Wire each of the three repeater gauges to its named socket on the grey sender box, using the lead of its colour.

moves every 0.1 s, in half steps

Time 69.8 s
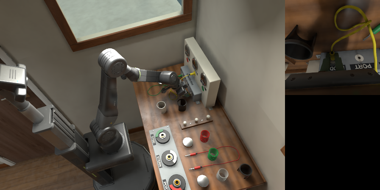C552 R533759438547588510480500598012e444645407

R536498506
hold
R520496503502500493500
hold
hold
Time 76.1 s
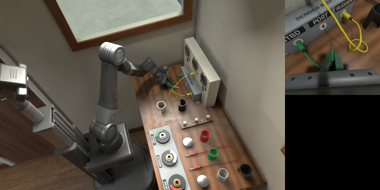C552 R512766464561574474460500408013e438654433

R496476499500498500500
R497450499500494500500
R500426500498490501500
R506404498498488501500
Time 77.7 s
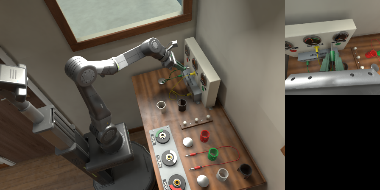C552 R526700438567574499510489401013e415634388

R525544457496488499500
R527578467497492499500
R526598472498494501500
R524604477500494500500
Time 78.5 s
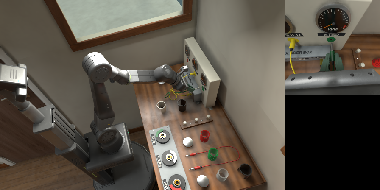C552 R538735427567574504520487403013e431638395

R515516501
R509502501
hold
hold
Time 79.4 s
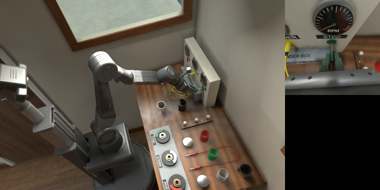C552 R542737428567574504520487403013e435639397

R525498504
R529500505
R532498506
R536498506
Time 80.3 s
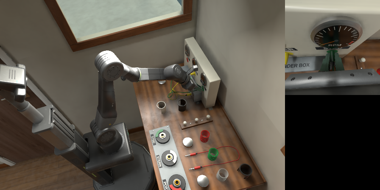C552 R550737430566575503520486403013e442642400

R507498502
R497498499
R495498498
hold
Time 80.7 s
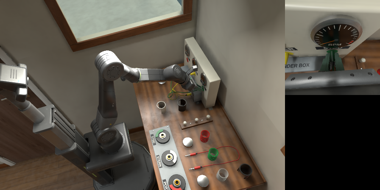C552 R550737430567574504520486403013e441642400

hold
R497496497500500500514
hold
hold
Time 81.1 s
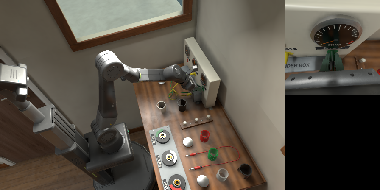C552 R550737430567574504521486403013e441642400

hold
hold
hold
hold
hold
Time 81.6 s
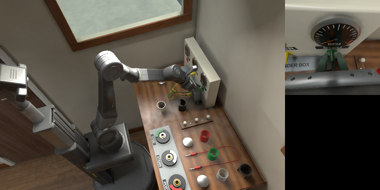C552 R549737430567574504520486403027e441642400

R493492498
R486480496502502499500
R481460490504514501500
R478442480510530505500
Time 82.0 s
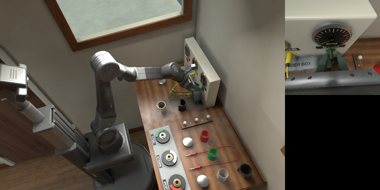C552 R547731428567575500513489401027e437640398

R482432466520552508500
R487434452529568509500
R491454431531578508500
R490478410529580509500
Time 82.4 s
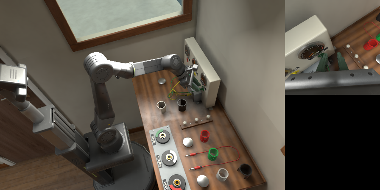C552 R544720416558580484462509408027e431638395

R487498396528580507500
R487508390527578505500
R486512388527578505500
R486514388525578504500
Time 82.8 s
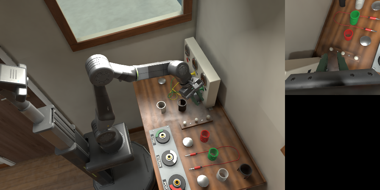C552 R541721392541587473417523448027e433638391

R486514388523578505500
R484514389523578505500
R485514391522578503500
R486514393520576503500
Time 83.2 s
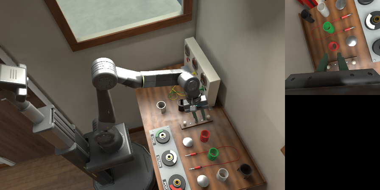C552 R538725368521593471403524508027e438639386

R486512393518576504500
R486512395518576504500
R485512397518574504500
R485514397517574505500
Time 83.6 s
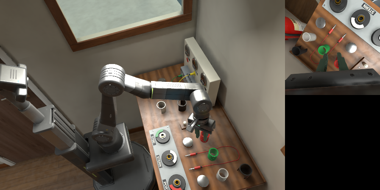C552 R535728345503598478423516562027e446642378

R486520405515570507500
R488530417515564507500
R491550438510554505500
R492570458508544506500
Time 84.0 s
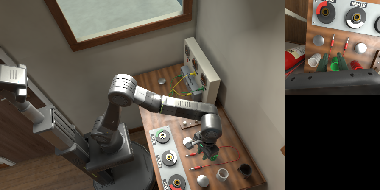C552 R533735330492599489455506589027e456647369

R494582477508536504500
R494580483506530504500
R495562491503522503500
R496538495503512501500
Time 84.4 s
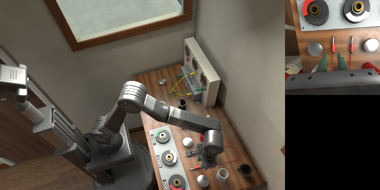C552 R532753326486599497478500598027e465653364

R497516499500506500500
R497504499500502500500
hold
hold
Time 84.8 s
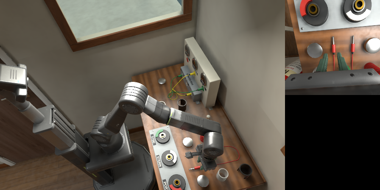C552 R532754325486599497479500598027e466654363

hold
hold
R498498505
hold
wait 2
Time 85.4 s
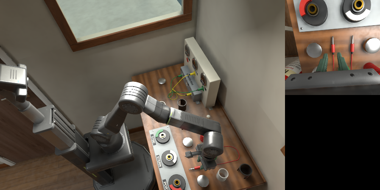C552 R532754326486599497479500598027e466654363

R494506502499502504500
R492518503497504510500
R490534501496504514500
R487544500496506518500
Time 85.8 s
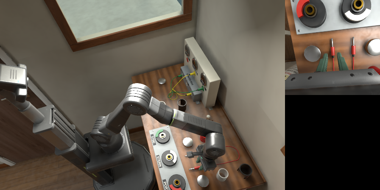C552 R530760326478597496482500598027e469656363

R487544500497504516500
R490534501497502510500
R492520501
R494512502
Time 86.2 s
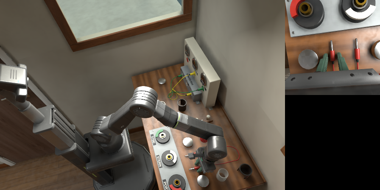C552 R529767326471596495484500599027e475661362

hold
R498500501
R498498501500500500474
hold
hold
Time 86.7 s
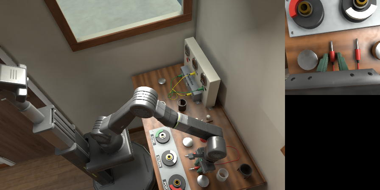C552 R529767326471596495484500599018e475661362

hold
hold
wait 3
R501490502501498496500
R507478502502494493500
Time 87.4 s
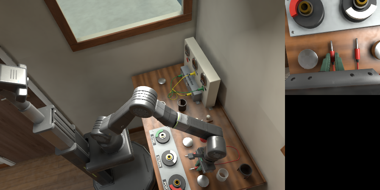C552 R529766326473596495483500598012e475661362

R518456502501486496500
R528438501500480500500
R540422501498476507500
R551414499496476512500
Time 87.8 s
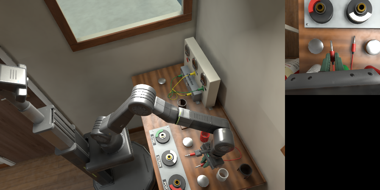C552 R537751325472596491467500595012e474660364

R552412498493472515500
R546410499493468515500
R532414499493460515500
R518418498490450514500
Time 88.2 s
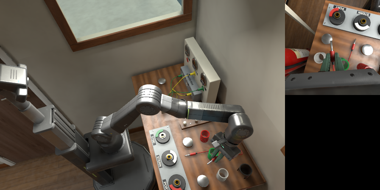C552 R546733325466591477443500582012e480665367

R508422497488440513500
R501422497487434511500
R499424498488434508500
R497426499487434507500
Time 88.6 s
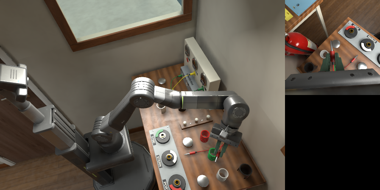C552 R547716324476586454411500546012e474659372

R497424499485434505500
R497422499484436503500
R491418505484442502500
R482412510481448500500
